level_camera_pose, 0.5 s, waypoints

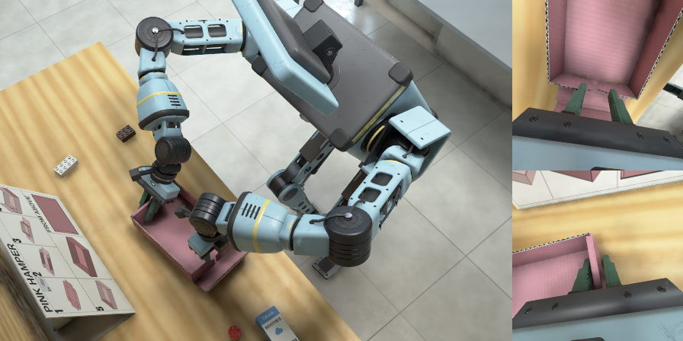R -298 1319 691, -42 79 -45, -72 1 70, 21. L -104 1280 560, 0 100 0, 70 0 71, 41. Base. Camera 2146, 0 85 53, 100 0 0
R425830423458579455428501570021 L474820390500600500570500571041 B500500500

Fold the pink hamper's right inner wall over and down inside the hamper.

R425830423460582459429501571028 L474821390500600500570500571042
